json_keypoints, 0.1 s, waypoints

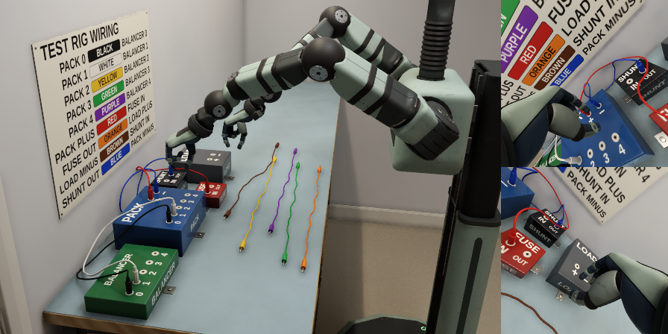R 580 -47 129, 4 4 -100, 98 -19 3, 13, tips 12 21 104, 13 57 105, 5 37 63, -8 34 56. L 668 192 155, 6 -4 -100, -99 -14 -5, 12, tips 13 -22 105, 13 -57 105, 5 -37 63, -8 -34 56. Base. Camera 264 1348 678, 17 -90 -40, -98 -19 1
{"right": {"points": [574.8, -51.7, 249.3, 563.6, -43.9, 128.9, 596.1, -50.1, 130.0], "thumb": [12.2, 21.3, 104.1], "index": [12.9, 57.4, 105.2], "middle": [5.5, 36.5, 62.9], "ring": [-8.5, 33.5, 55.6]}, "left": {"points": [661.3, 196.8, 275.1, 652.3, 189.6, 154.6, 684.4, 194.0, 156.3], "thumb": [13.1, -21.6, 104.6], "index": [12.5, -56.7, 105.4], "middle": [5.2, -36.6, 62.8], "ring": [-8.0, -33.7, 56.0]}, "base": [0.0, 0.0, 0.000]}

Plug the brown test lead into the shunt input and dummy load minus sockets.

{"right": {"points": [561.6, -96.3, 241.0, 547.9, -107.7, 121.2, 580.3, -113.0, 122.5], "thumb": [12.3, 21.1, 104.2], "index": [12.8, 57.7, 105.3], "middle": [5.5, 36.4, 62.5]}, "left": {"points": [637.3, 169.6, 262.4, 626.8, 181.5, 142.4, 659.2, 184.5, 144.2], "thumb": [13.1, -21.8, 104.6], "index": [12.3, -57.7, 105.4], "middle": [5.1, -36.4, 63.3], "ring": [-8.1, -34.2, 55.4]}, "base": [0.0, 0.2, 0.000]}
